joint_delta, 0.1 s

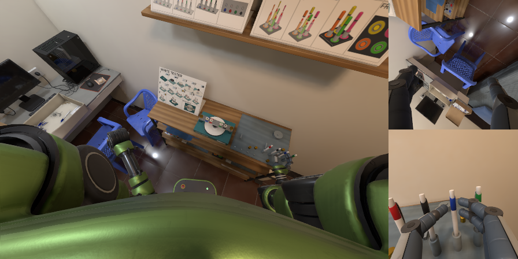R joints 78 10 38 89 -90 -41, 380 -589 122, 88 -47 -2, -47 -88 0, 19, tips 0 -19 145, 12 17 146, -12 17 147. L joints 35 -17 124 -26 -106 -32, 327 460 224, 42 39 -82, -90 5 -44, 126, tips 0 75 145, 12 -74 147, -12 -74 147. Torso joints 825. Base. Camera 94 4 990, 44 4 -90, 8 -100 0

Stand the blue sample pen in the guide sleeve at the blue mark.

R493502496507509499493t500503500i500496500m500495500 L501500500500500500500i500500500m500500500 B500500500
